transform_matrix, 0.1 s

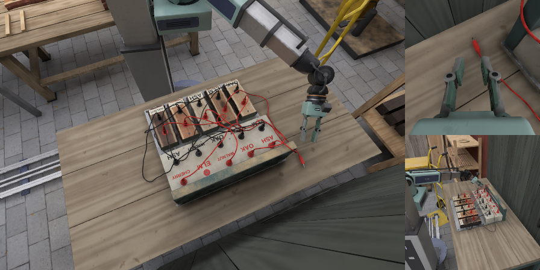R 449 -649 880, -20 -80 -57, -97 24 0, 30. Base. Camera 14 -905 1606, 5 41 -91, 99 -13 -1
matrix: -0.135 -0.971 -0.199 0.449 -0.556 0.240 -0.796 -0.649 0.820 0.003 -0.572 0.880; gripper: 0.030
base: 0.000 0.000 0.000

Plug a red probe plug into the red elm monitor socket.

matrix: -0.028 -0.999 -0.045 0.431 -0.572 0.053 -0.819 -0.683 0.820 0.003 -0.573 0.868
